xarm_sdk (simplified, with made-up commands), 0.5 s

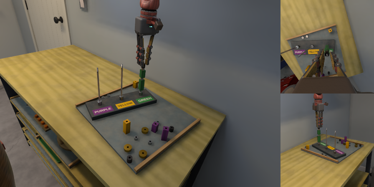R 733 -216 212, 0 0 -100, 87 -50 0, 21. Base. Camera 108 -547 496, 74 40 -54, 51 -85 8
arm.set_servo_cartesian([732.6, -215.8, 212.3, -179.7, 0.0, 60.1])
arm.set_gripper_position(138)
base.move(0.0, 0.0, 0.0)

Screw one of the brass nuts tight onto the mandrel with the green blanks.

arm.set_servo_cartesian([725.7, -226.3, 214.7, -179.8, 0.0, 60.1])
arm.set_gripper_position(172)
base.move(0.1, 0.0, 0.0)
